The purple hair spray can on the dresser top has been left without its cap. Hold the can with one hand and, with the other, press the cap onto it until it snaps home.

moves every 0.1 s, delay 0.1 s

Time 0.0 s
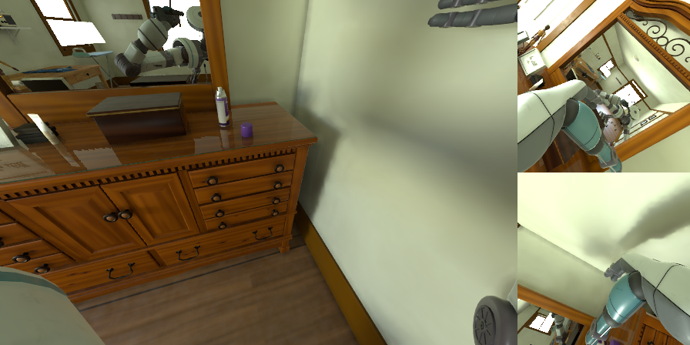C539 R576486342421502562562507578119t521486652i530630654m506630655e615595259 L426475367533507594594500467119t521513652i530370654m506370654e345542297

hold
R497503503t500503501i500497501m500496500 L501502504t500497501i500503501m500504500
R491509509499500498500t500507501i500493501m500493500 L503506510499501501500t500493501i500507501m500507500
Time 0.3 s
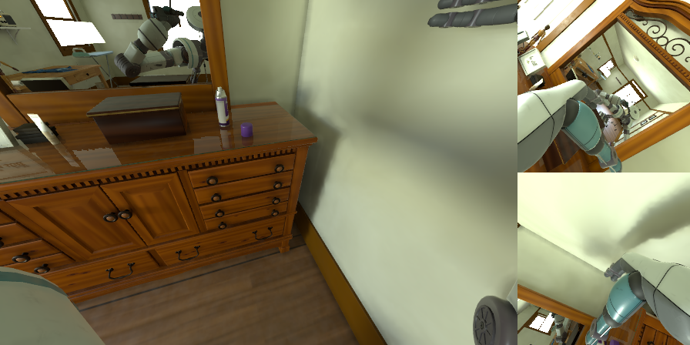C539 R575486342421502562562507578119t521487652i530630654m506630655e615595259 L426475367533506594594500467119t521513652i530370654m506370654e345542297

R482517517498499497500t500510501i500490501m500490500 L505515516497502502500t500490501i500510501m500510500
R474525524497498495500t500511500i500490500m500489500 L508525520496504503500t500489500i500510500m500511500
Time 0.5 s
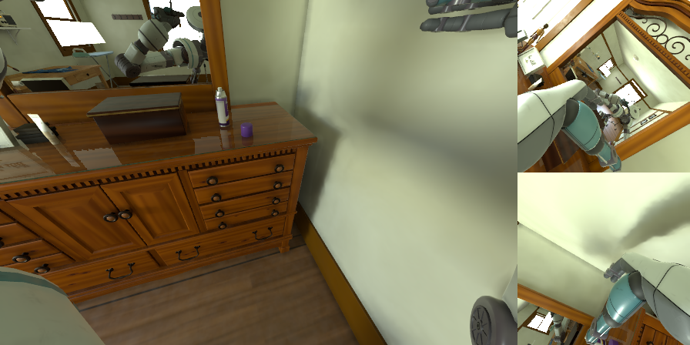C539 R572490346421505561561507579109t522494653i530622655m506623654e613596260 L428478371534509594594501466108t522506653i530378655m506377654e345543297

R468530528497497493500t500510500i500490500m500489500 L510531524495505503500t500490500i500510500m500511500
R466531530496497492500t500506500i500491500m500490500 L511534527494506504500t500494500i500509500m500510500
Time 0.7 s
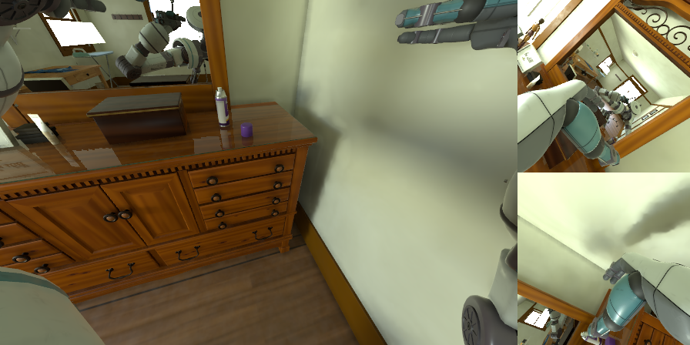C539 R567494350421509560561506579098t522499653i530617655m506618654e612597261 L429483374536512592593501463098t522501653i530383655m506382654e345545297

R466532530496497492500t500509501i500495500m500497500 L512534529493506505500t500491501i500505500m500503500
R466532530496497492500t500502500i500501500m500499500e502496502 L512534530492507505500t500498500i500499500m500501500
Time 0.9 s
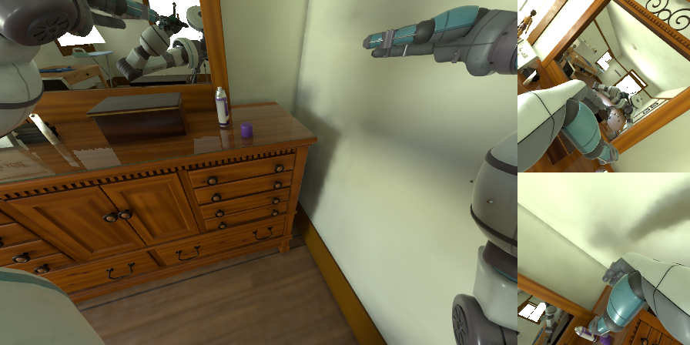C539 R560501356420515558559505581088t522503653i530611655m506612654e609599262 L432491380540517590591502459088t522497653i530389655m506388654e346548296

R466532530495497491500t500503500i500499500m500498500e510489501 L512534530491508506500t500497500i500501500m500502500
R468531530495497490500t500505500i500496500m500497500e503488506 L512533530491508506500t500495500i500504500m500503500
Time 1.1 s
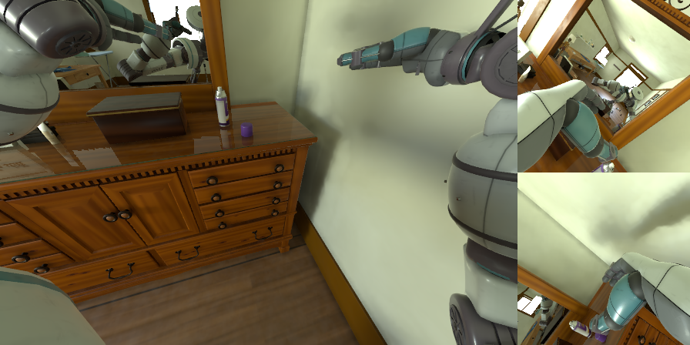C539 R550510364420524555557504582086t522506654i530612655m506612654e610597263 L435500388544526586588503453085t522494654i530388655m506389654e346551296

R467531530495497490500t500516500i500488500m500494500e493491512 L512533530491508506500t500484500i500512500m500506500
R465531531495497490500t500499500i500500499m500499500e500485511 L512534531491508506500t500501500i500500499m500501500
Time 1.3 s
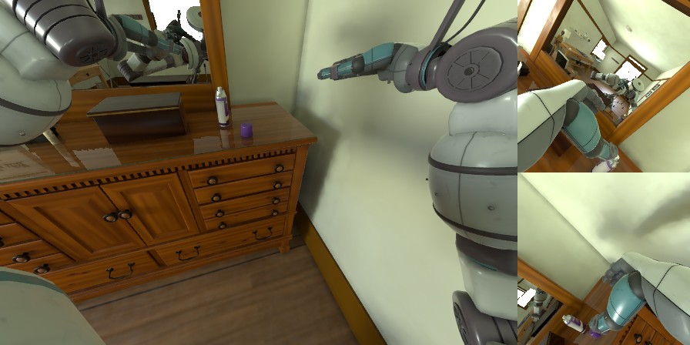C539 R543517370420531552555502583075t522512654i530606655m506609654e609595265 L438508394548534581585504448075t522488654i530394655m506391654e346550296

R465532531494497490500t500495500i500503500e504479512 L513535530491508506500i500497500
R468531530495497490500e501478514 L514534530491508506500
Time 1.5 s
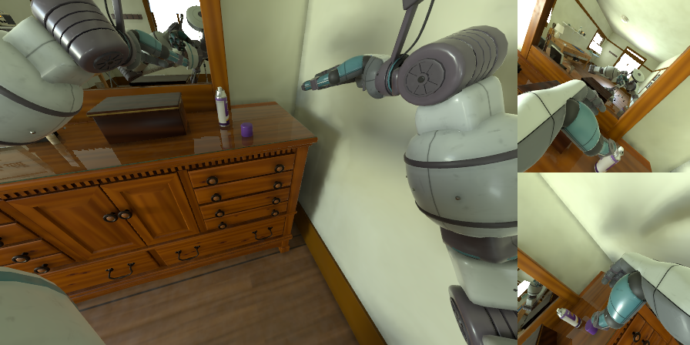C539 R537522375421537549554502584074t522512654i530606655m506608654e609594266 L440514399550540577583504444074t522487654i530394655m506392654e346549296

R467532529495497490500e502476514 L514534529491508506500
R466533529495497490500e500475515 L514534529491508506500t500501500
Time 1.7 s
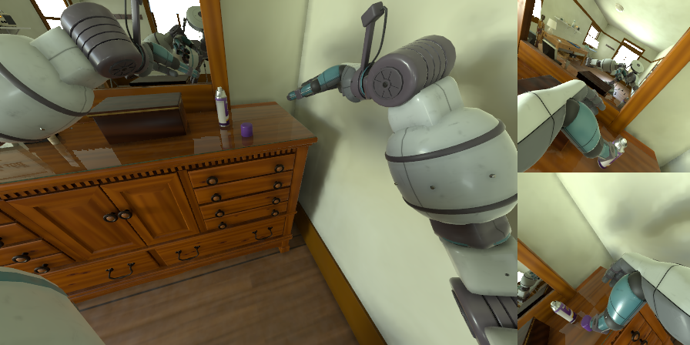C539 R528531383424547545551501586081t521507654i530609655m506609654e609587270 L443523407553549570579503438082t522493654i530391655m506391654e345543297

R467534528495497491500e501473515 L515535527492508505500
R468537526495497492500e493481516 L516536526493507505500
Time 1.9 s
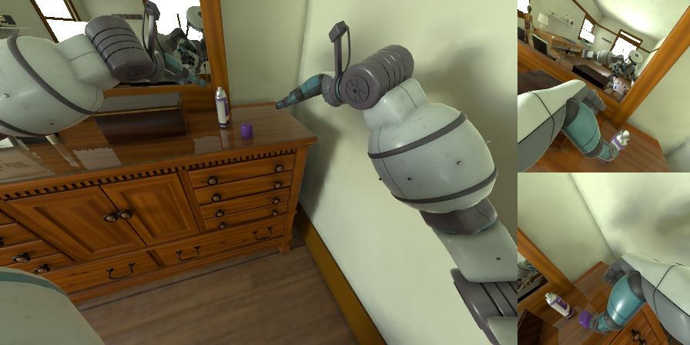C539 R521539388426554541549501587082t521507654i530609655m506609654e609581274 L447531412554555564575502434082t521494654i530391655m506391654e346537298

R470537524496498492500e485492515 L517535524493506505500
R471537521497498493500e480500514 L517533522494505504500
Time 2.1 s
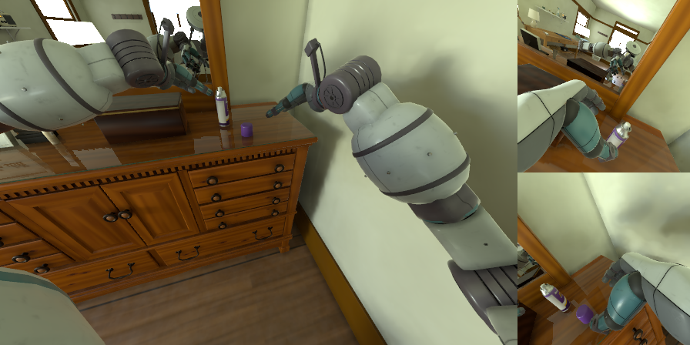C539 R516545392428558538548501588082t521507654i530609655m506609654e608580275 L449537416555559560573502431082t521494654i530391655m506391654e347534299

R475533516498498495500 L514527516496504503500
R482526511498499496500 L510520511497503502500
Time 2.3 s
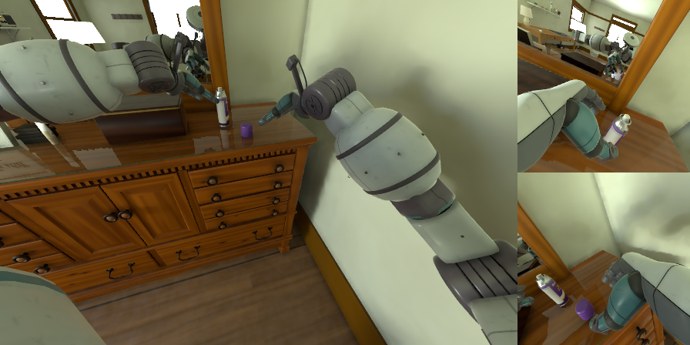C539 R509555397431563536546500589082t521507654i530609655m506609654e602580279 L453546421555563555570501428082t521494654i530391655m506391654e350521303

R490515505 L507511506
R496505501 L503504502
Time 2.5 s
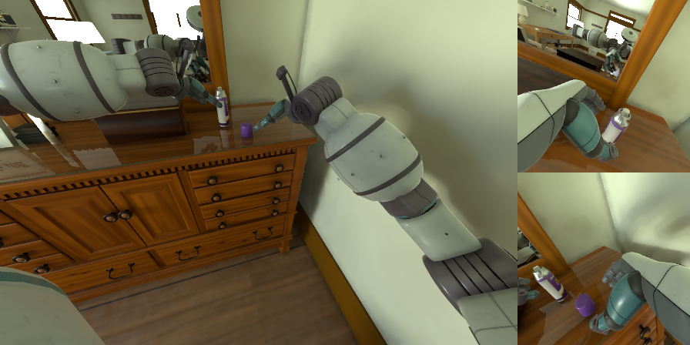C539 R506558398432564535545500589082t521507654i530609655m506609654e601581280 L454548422556564553569500427082t521494654i530391655m506391654e351519303

hold
hold
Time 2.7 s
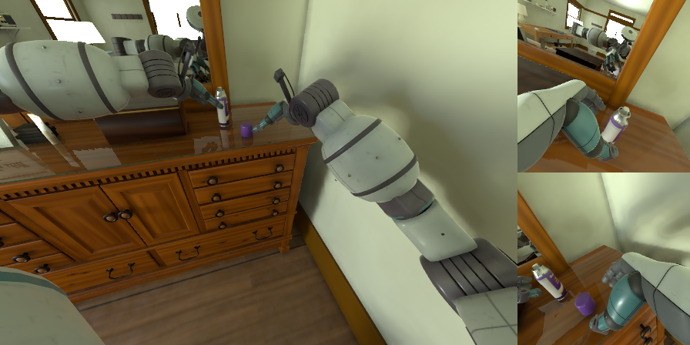C539 R506559398432564535546500589082t521507654i530609655m506609654e600581280 L455549422556564553569500427082t521494654i530391655m506391654e351518304

R499500501t500498500i500501500 L500501501t500501500i500499500
R494501504499500499500t500502500i500498500m500496500 L501505505500501500500t500498500i500502500m500504500
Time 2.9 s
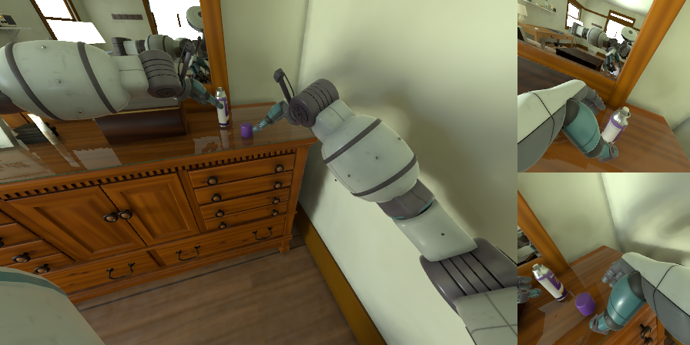C539 R506559398432564535546500589082t521507654i530609655m506609654e600581281 L455549423556564553569500427082t521494654i530391655m506391654e351518304

R487503508499500498500t500506500i500494500m500493500 L504511510499502500500t500494500i500506500m500507500e504497505
R478507513498500496500t500509500i500491500m500490500 L507518515499504500500t500490500i500509500m500510500e507494508
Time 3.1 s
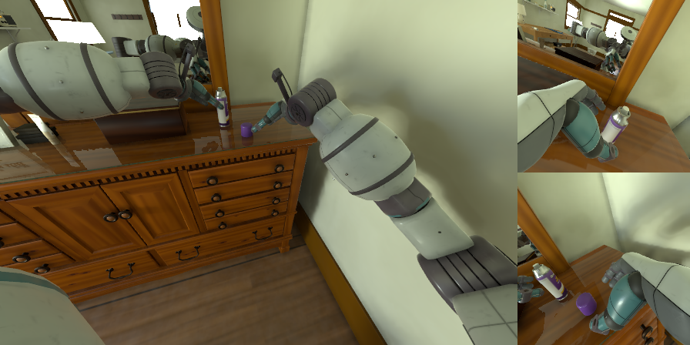C539 R504559399432565534546500589080t521507654i530608655m506607654e599581281 L455550424556564552568500427080t521493654i530392655m506393654e351517305

R473512516497500494500t500510500i500490500m500495500 L510523518500505500500t500490500i500510500m500505500e510488510
R475513514498500495500i500496500m500495500 L511521516501505500500t500492500i500504500m500505500
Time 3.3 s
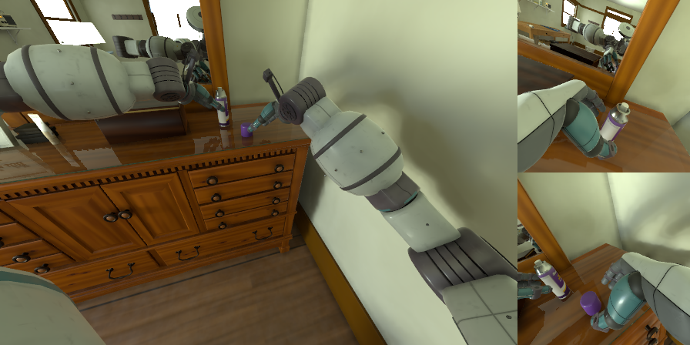C539 R499561402434568533545500589068t522513654i530602655m506601655e595579284 L457554427558565550566500425068t522487654i530398655m506399655e353516307

R480512511499500497500t500502500i500496500m500495500 L511518512t500497500i500504500m500505500
R486510507t500502500i500495500m500495500e488499506 L510514508t500498500i500505500m500505500
